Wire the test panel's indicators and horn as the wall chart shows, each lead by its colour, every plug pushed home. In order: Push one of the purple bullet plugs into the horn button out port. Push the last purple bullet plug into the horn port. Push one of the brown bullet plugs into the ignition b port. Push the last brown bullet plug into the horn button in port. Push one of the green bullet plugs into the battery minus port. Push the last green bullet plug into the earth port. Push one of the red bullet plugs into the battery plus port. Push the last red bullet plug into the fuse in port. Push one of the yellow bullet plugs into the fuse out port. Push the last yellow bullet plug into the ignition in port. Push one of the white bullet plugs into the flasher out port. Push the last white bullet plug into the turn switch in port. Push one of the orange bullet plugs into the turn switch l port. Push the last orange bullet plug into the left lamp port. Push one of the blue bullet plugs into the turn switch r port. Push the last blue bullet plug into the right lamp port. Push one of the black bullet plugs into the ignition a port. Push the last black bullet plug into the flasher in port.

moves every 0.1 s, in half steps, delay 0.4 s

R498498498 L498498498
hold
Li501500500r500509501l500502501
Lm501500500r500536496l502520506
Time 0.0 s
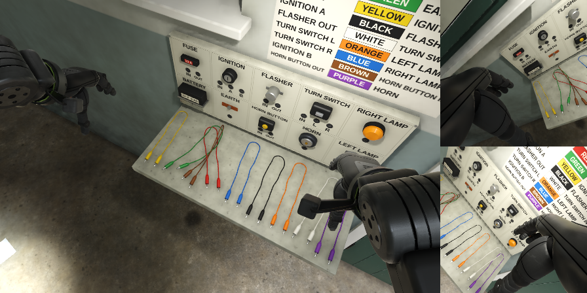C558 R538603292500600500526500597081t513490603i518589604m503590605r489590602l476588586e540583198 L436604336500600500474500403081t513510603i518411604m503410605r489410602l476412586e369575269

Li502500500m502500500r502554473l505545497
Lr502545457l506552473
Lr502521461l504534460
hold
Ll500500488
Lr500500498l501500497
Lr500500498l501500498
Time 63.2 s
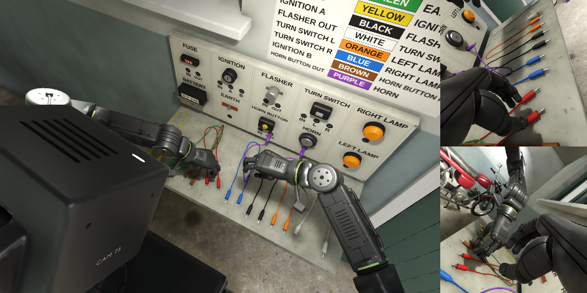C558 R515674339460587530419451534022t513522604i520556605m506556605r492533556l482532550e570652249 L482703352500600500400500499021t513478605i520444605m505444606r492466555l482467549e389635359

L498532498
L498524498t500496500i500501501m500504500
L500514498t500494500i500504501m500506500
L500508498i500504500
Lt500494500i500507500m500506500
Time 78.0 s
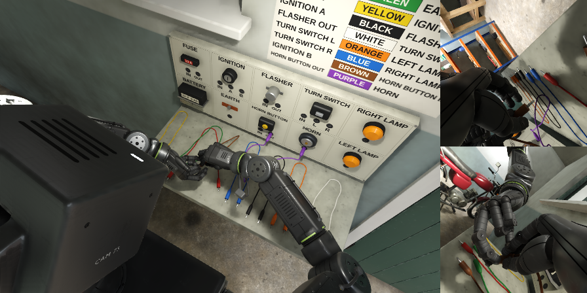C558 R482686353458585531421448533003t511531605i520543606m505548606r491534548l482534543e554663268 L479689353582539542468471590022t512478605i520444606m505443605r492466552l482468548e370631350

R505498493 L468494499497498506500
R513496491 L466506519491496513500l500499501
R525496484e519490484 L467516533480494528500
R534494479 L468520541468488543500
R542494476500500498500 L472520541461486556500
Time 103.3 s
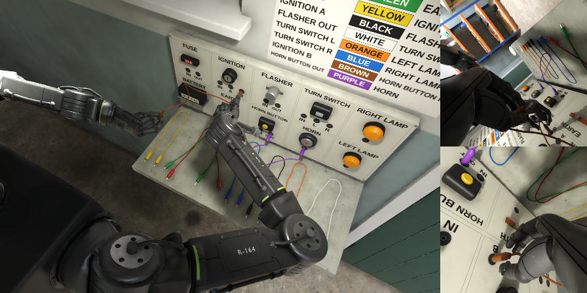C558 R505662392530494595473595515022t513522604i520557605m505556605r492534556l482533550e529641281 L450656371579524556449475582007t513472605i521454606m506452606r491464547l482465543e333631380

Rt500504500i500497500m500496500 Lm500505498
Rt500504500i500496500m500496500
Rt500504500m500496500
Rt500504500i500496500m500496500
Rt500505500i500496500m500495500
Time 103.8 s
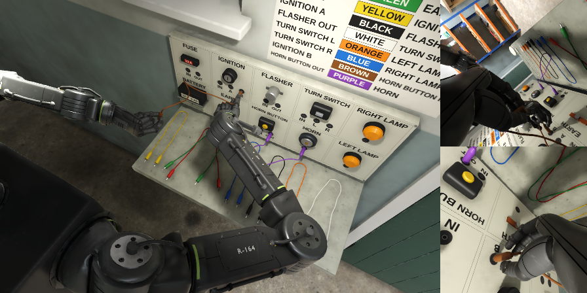C558 R505662393530494595473595515016t513526604i520555605m505553605r492534556l482533550e528641282 L450656371579524556449475582007t513472605i520454606m505453605r491464547l482465543e333631380

Ri500496500m500495500
Rt500500499i500496500m500501500
Rt500506497i499499499m500498498
Rt501514495i499496498m500494497r500500498l500500498
Rt502518493i498494497m499492496
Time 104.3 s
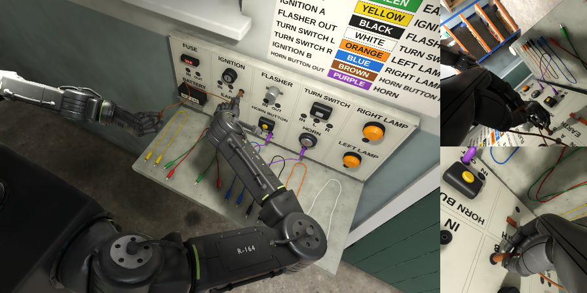C558 R505662393530494595473595515005t513531605i520549605m505548605r492534556l482533550e528641282 L450656371579524556449475582007t513472605i520454606m506452605r491464547l482465543e333631380

Rt502513496i499495498m499493497r500500497
Rm499492496l501500498
Rt501511496i499494498r500500498
Ri498491497m501498499r500500498l501500498
hold
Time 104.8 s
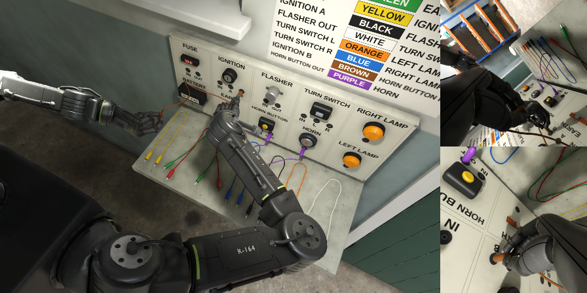C558 R505662393530494595473595515002t513533604i520548605m505547605r492534555l482533549e528641282 L450656371579524556449475582007t513472605i520454606m506452605r491464547l482465543e333631380

Rm501500500r500500498l500500498
hold
R500500500i498490496r500500498l500500498
R502500504
R505498508
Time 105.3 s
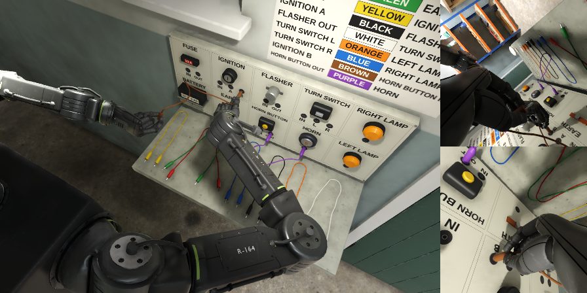C558 R505662393530494595473595515000t513535604i520549605m505542603r492534551l483533546e528641282 L450656371579524556449475582007t513472605i520454606m506452605r491464547l482465543e333631380

R507498509t500512495i498490496m500500501r500501499l500501499
R509498513t501514494i498489496 Lt501485495
R510500517t501516493i498488495m500499500
R512500519r499501499l500501500
R514500521i497488495
R514498523t502516493i497492497m500496498
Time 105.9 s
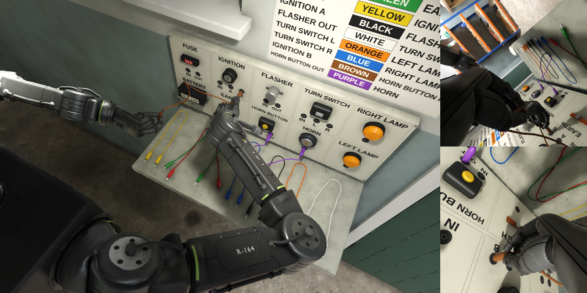C558 R505662393530494595473595515000t513535604i520549605m505542603r492534549l482533543e528641283 L450656371579524556449475582007t513472605i520454606m506452605r491464547l482465543e333631380

hold
hold
hold
hold
hold
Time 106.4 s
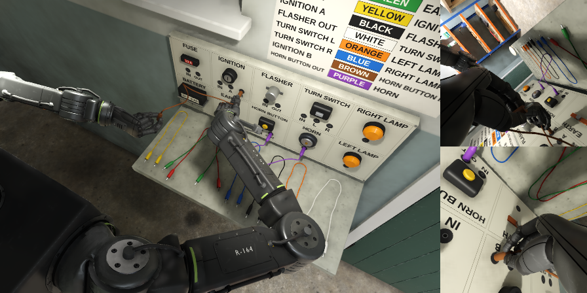C558 R506662394530494595473595515000t513536603i521549605m505542603r491535548l482535543e528641284 L450655370579524556449475582007t513472605i520454606m506452605r491464547l482465543e333631381

R509502513r500501499
R505502506t501507497i499496499m500498499r500501500
R502502496t500499500i500501500m500501500r500499500
R500502496r500499500
R500500496t500499500i500502500m500502500
R497500494t500499500i500503500m500504501
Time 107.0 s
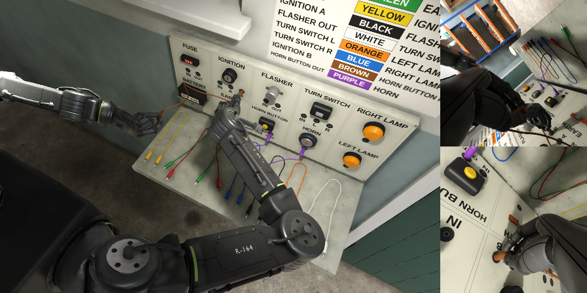C558 R506661395530494595473595515000t513536603i521549605m505542603r491535547l482535543e528641284 L450655370579524556449475582007t513472605i520454606m506452605r491464547l482465543e333631381

R495498486t500498500i500504500m500506501
R487498467t500490500i499508500m500514502r500500503l500499503 L498502496
R475498446500500502500t500490500i499505500m501515501 L498506496
R453496424493504515500i499502500m501509501r500499506l501498503 L498514496
R436494413485510532500i499499500m500502501l500499504 L497518494500502502500
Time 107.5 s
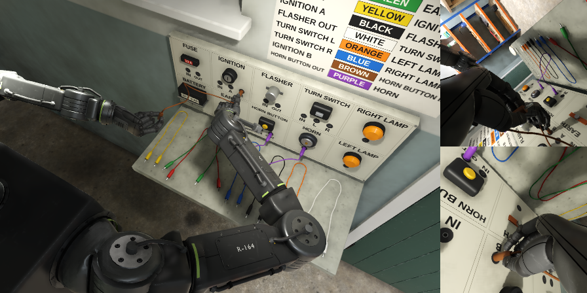C558 R506662394530494595473595515003t513532604i521552605m505544603r491535548l482535543e528641283 L450656371579524556449475582007t513472605i520454606m506452605r491464547l482465543e333631381

R431492422476516548500t500499501r500500504 L498522496500504504500
R438492439469520559500r500500502l500500503 L498524496499506506500
R446492457466520565500 L498522498499506506500
R453490466466520569500r500500501 L498522498499506506500
R453490470466522569500 L498522498499506508500
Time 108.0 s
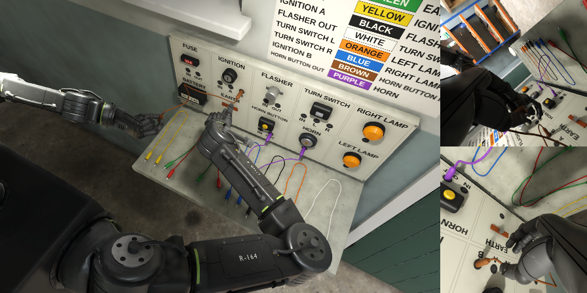C558 R498662381533502594463592511022t512523604i520557605m505557605r492533554l482533548e529641277 L450658371579525556450475583007t513472605i520454606m506452605r491464547l482465543e332632380

R455490472464522570500 L500520496499506508500
R456490476464522570500 L497520494499506508500
R456492478464520570500 L498520496499506508500
R456492482466522571500 L498520496499508506500
R456494482466522569500 L500520496499508506500
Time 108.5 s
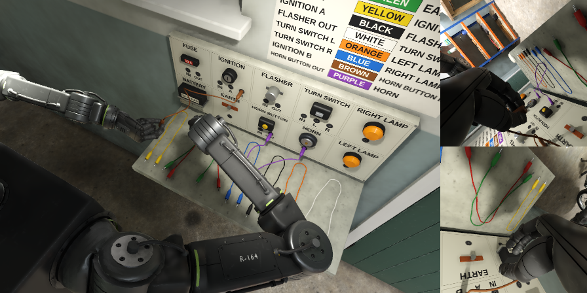C558 R488661373537536585429570501022t512522605i520557605m505556605r492534555l482533550e530640278 L450663371580528553454474585007t513472605i520454606m506452605r491464547l482465543e333630381

R459496486466522569500 L500520496499508506500
R459496486466520569500e492516501 L498520496501506508500
R459498490466520569500 L498522496499506508500
R461498491466522569500 L498522496499506508500
R461500493466522569500 L498522496499506506500
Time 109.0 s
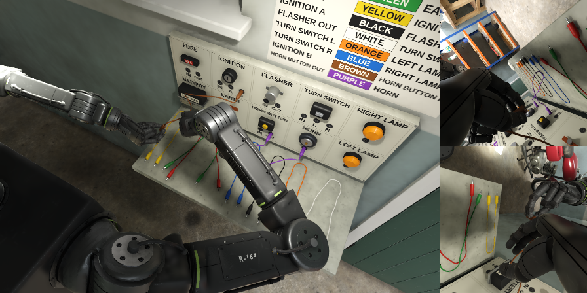C558 R478661367519575564403523503022t512522605i520557605m505556605r491534556l482533550e529641280 L450668370581533548460472587007t513472605i520454606m506452605r491464547l482465543e335627383

R461502495466522567500 L498522496501504506500
R456506498470520563500 L498522496500504504500
R452508502473516555500 L498520496
R450510507481512538500 L498516496500502502500
R455510508490506523500 L500510496
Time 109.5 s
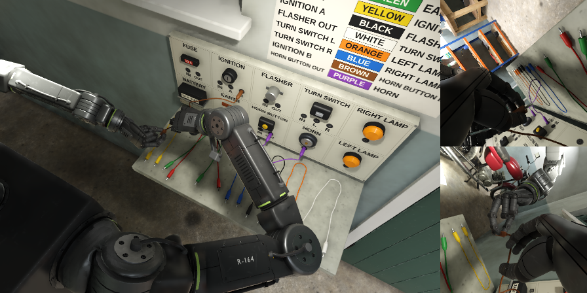C558 R468662365485590542405475519022t512522605i520557605m505556605r491534556l482533550e527646280 L449673370582538544466471589007t513472605i520454606m506452605r491464547l482465543e338623385

R468506507
L500502498
hold
hold
hold
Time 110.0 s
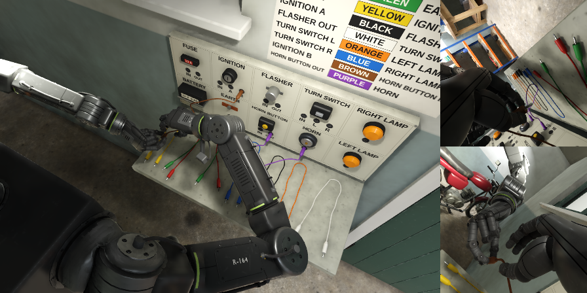C558 R458663366461587530419452533022t512522605i520557605m505556605r491534556l482533550e522653280 L449677369582539542468470590007t513472605i520454606m506452605r491464547l482465543e340624385

hold
R496508500502502502500
R494516501504504504500
R488528503509506505500
R486534505513506507500
R483536508
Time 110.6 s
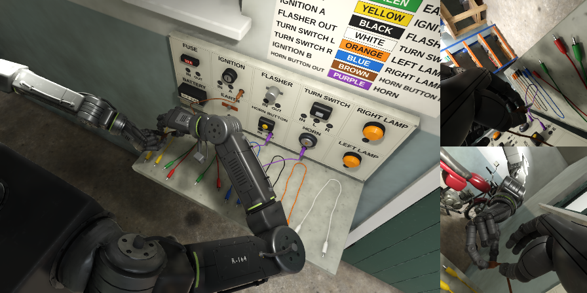C558 R457664366460586531419451533022t512522605i520557605m505556605r491534556l482533550e521654281 L449677369582539542468470590007t513472605i520454606m506452605r491464547l482465543e340624385

R483534510506502503500
R487528509
R491520507
R494510503
hold
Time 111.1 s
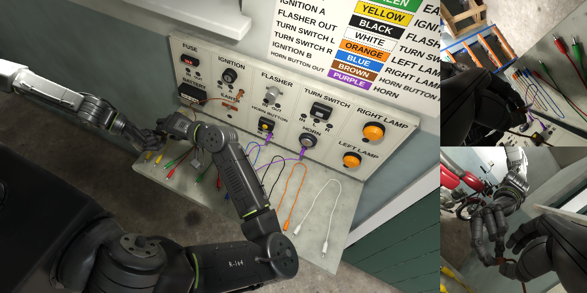C558 R454670368458583537423446533022t512522605i520557605m505556605r491534556l482533550e519659278 L449677369581539542468470590007t513472605i520454606m506452605r491464547l482465543e340624385

hold
Rt500504499i500499500m500498500
R498500498t500506499i500497500m500495500
Rt500506500
R498500500i500497500m500495500
Rt500504500i500497500m500495500
Rt500506500i500497501m500495500
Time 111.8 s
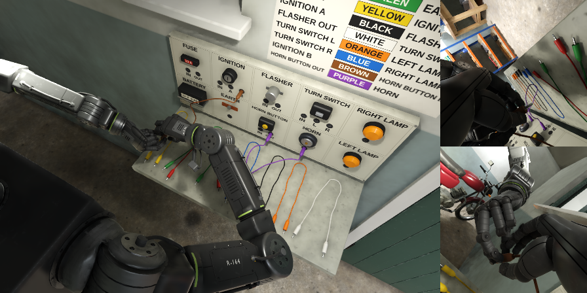C558 R453673369458582538423445533022t512522605i520557605m505556605r491534556l482533550e516661279 L449677369582539542468470590007t513472605i520454606m506452605r491464547l482465543e340624385

Ri500496501m500495500
Rt501503499i500495500m500495500 Lt503484495
Rt501501499i500493500m500500499
Ri500493499
Rt501506499i500499499m500498499
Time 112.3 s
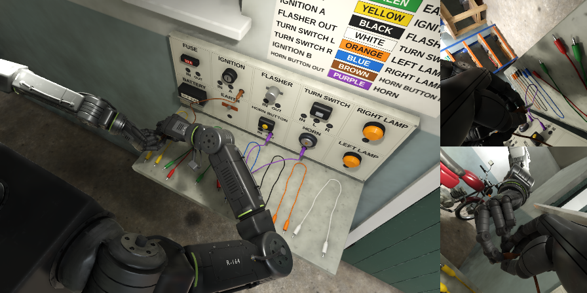C558 R453673369458582538423445533011t512528605i520552605m505549605r491534556l482533550e516661279 L449677369581539542468470590007t513473605i520454606m506453605r491464547l482465543e340624385

Rt501511497i499498498m500495499r500500499l500500499
Rt502512497r500500497l501500498
Rt502512497i499497499m500495498
Ri499496499m500495498l501500498
Rt502513496i499495498m500494497r500500498l501500498
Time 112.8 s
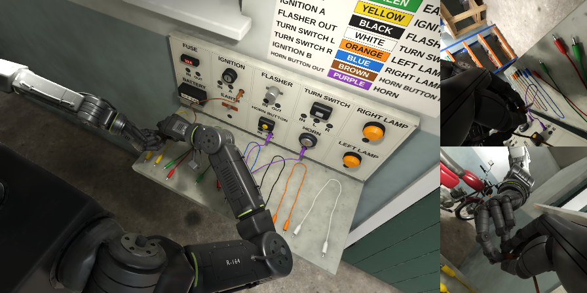C558 R452673370458582538423445533007t512527605i520546606m505547605r491534556l482533550e516661279 L449677369581539542468470590007t513473605i520454606m506453605r491464547l482465543e340624385

Rt502514495i499494498m499493497r500500498
Rt502515495m499492496r500500498l500500498
Rr500500498l500500498
Rr500500498
Rr500500498l500500498
Lt501492498i499505498m500502499
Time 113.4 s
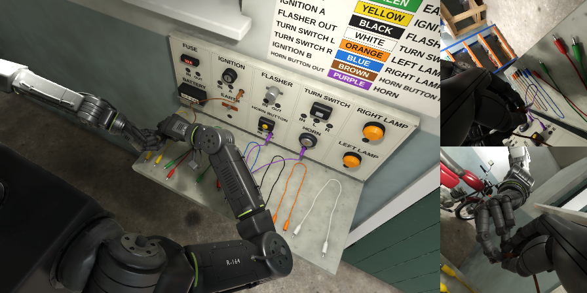C558 R453673370458582538423445533004t512530605i520547605m506546606r492534552l483533547e516661279 L449677369582539542468470590007t513473605i520454606m506453605r491464547l482465543e340624385

Lt500501500i500501500m500501500
Rr500501499l500501499 Li500499500m500499500
Lt500501500i500498500m500498500
Lt500501500i500497500m500497500
Lt500502500i500497500m500496500
Rt503514495r500501499l500501500 Lt500506499i500491499m500491500r500500501l500501503
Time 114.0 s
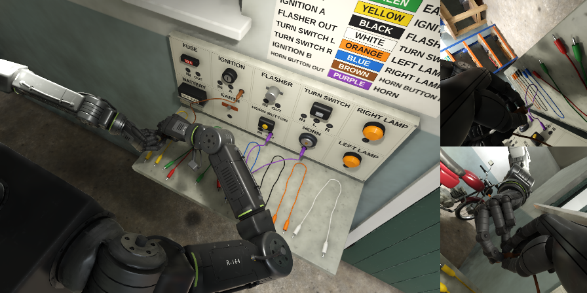C558 R453673370458582538423445533004t512530605i520547605m505545605r492533549l482533544e516661279 L449677369582539542468470590009t513474605i520454606m506453605r491464547l482465543e340624385

Lt500504499m499491500r500502505
Rt502510497i499496499m500494497 Lt500501500i500494500m500495501r500501504l501502505
Rt501510497i499496498r499501499 Lt500499500m500500501l500500503
Lr500500502l500500502
Rt500510497 Li500501500l500500501
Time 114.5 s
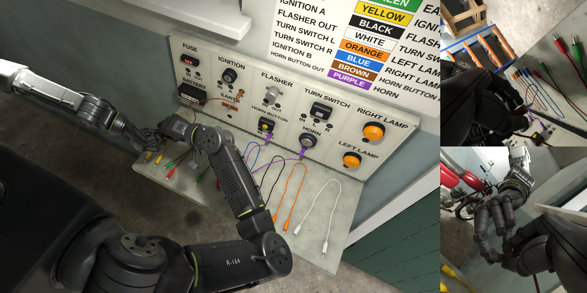C558 R452673370458582538423445533004t513530605i520547605m505545605r492535548l482534543e516661280 L449677369582539542468470590019t513478605i520447605m506446604r491464548l482465544e340624385

L495496494r500500502l500500501
L489494491l501500501
L481490488r500500502l501500501
L472486484
R512498495 L476488484
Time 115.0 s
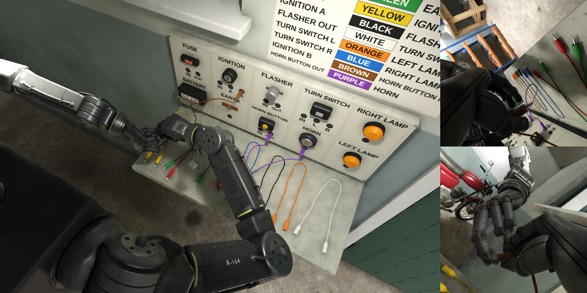C558 R452674370458582538423445533004t513530605i520548605m506545605r491536547l482535543e516661279 L449677369582539542468470590022t513478605i520444606m506444605r491466553l481466548e340624385

R535494493502500496500 L489492487l500501501
R561496490507496483500e525474484 L507498489r500501501
R583502490517490464500e533462485 L519500490
R587508490523484448500 L525500490
R581514491526482437500 L525500490
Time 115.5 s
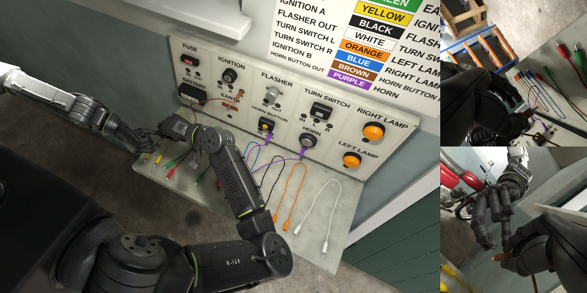C558 R453673369458582538423445533004t513530605i520547605m506545605r491536547l482535543e516661279 L445675367581539543468470590022t513478605i520444606m506444605r491466555l482467549e336623384

R570516492528480433500t499511496m499493496 L525500488
R564520494530480431500i499496499 L525502488
R562522496530480431500t499512496 L525502488
R562526496530480433500 L525502490
R562528496528480433500i499495498m499493496 L525500490
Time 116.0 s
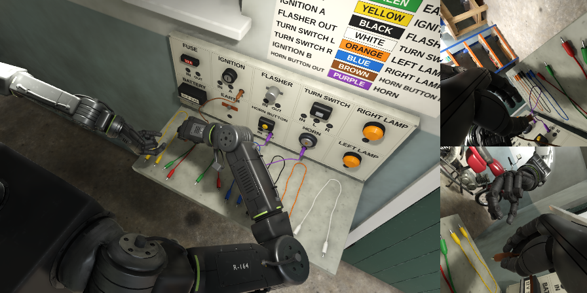C558 R469675368476586545409464521004t513530605i520547605m506545605r491536547l482535543e522654276 L449675366581540542468470590022t513478605i520444606m506444605r491467555l482468550e338626384

R562530498528480433500 L527500488
R562530498530480431500t500513496m499492496 L525500488
R562532500530480431500t500514495 L525502488
R560534503530480431500 L525502490
R560536503530480433500 L525502488
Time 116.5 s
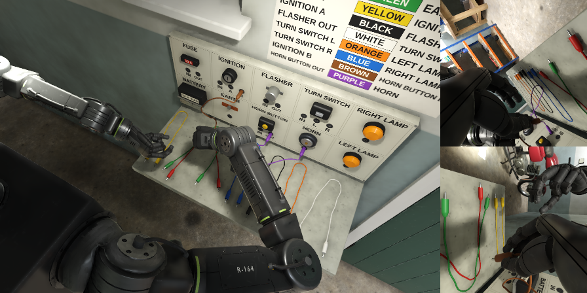C558 R484680368510577563400509504004t513530605i520547605m505545605r491536547l482535543e526649273 L454676364582540542468470590022t513478605i520444606m506444605r491467555l482468550e344630386

R559536505530480433500 L525502488
R557536507530480431500 L525502488
R557536509530482431500 L525500490
R557538513530482431500 L525500490
R562540518528482437500 L523500490
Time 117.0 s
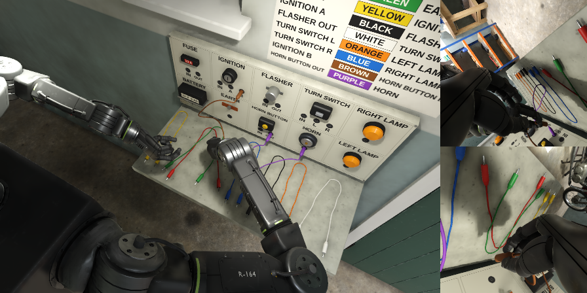C558 R498686370531551580417556497003t513530605i521547605m505545605r491536547l482535543e528647268 L460676362581540542468470590022t513478605i520444606m506444605r491467555l482468550e350633386

R567542528523484446500 L521502490
R563538534518488460500 L517502490
R551530535510494477500 L513500493
R533518529
Rt501514495i498494498m500494497 L504498498
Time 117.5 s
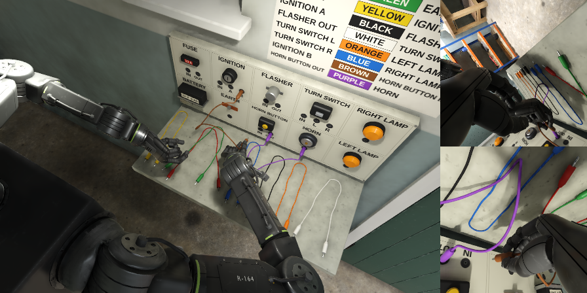C558 R512694373535512593457590505003t513530605i521547605m505545605r491536547l482535543e526650263 L466677359581540543468470590022t513478605i520444606m506444605r491467555l482468550e356636387

hold
hold
hold
Rt501512496i499495498m499494498
Rt501510497m499495498
